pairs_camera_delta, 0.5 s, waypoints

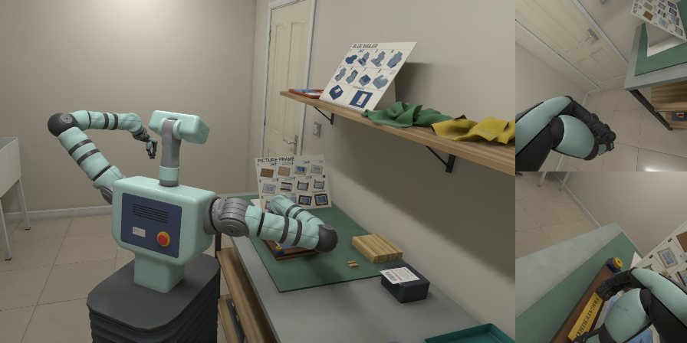R 40 266 1512, -5 95 32, -34 -32 88, 60, tips 13 3 105, 20 76 105, 5 76 105. L -495 -70 1597, -5 94 33, -41 28 -87, 0, tips 12 -36 104, 20 -41 105, 6 -43 105. Base. Camera 1635, 5 -94 -33

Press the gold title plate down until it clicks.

R: position x=+0 y=+0 z=+0 rotation rx=+0.0 ry=+0.2 rz=-0.3 grip=-12 thumb thumb_x=+0 thumb_y=+6 thumb_z=+0 index index_x=+0 index_y=-5 index_z=+0 middle middle_x=+0 middle_y=-7 middle_z=+0 | L: position x=+1 y=+0 z=-1 thumb thumb_x=+0 thumb_y=-3 thumb_z=-1 index index_x=+0 index_y=+1 index_z=-1 middle middle_x=+0 middle_y=+2 middle_z=-1 | base forward=+0 left=-1 turn_left=+0.0
